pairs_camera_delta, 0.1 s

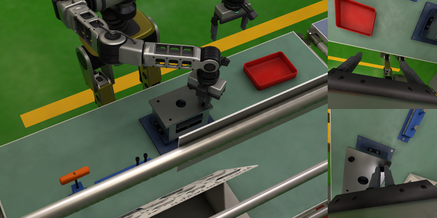R 131 -20 1656, -2 60 80, 88 39 -28, 12. L 224 -269 1766, -2 61 80, -89 35 -29, 110. Base. Camera 2374, 2 -60 -80

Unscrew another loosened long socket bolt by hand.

R: position x=+0 y=+1 z=-1 rotation rx=+0.6 ry=-18.0 rz=-23.8 grip=-12 | L: position x=+0 y=+0 z=+0
